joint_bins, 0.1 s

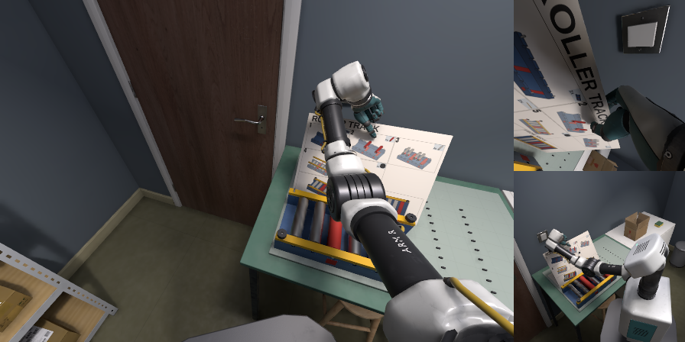R joints 59 15 53 -32 -93 -6, 564 -502 250, -48 -47 -74, 84 -50 -22, 12, tips 15 32 124, 23 57 126, 6 61 125, -10 40 66, -21 39 59. Torso joints 448. Base. Camera 73 -21 653, 69 -14 -71, -20 -98 0

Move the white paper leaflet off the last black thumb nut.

128 128 128 128 128 128 10 128 127 128 128 127 128 128 127 128 128 128 128 128 128 128 128 128 128 128
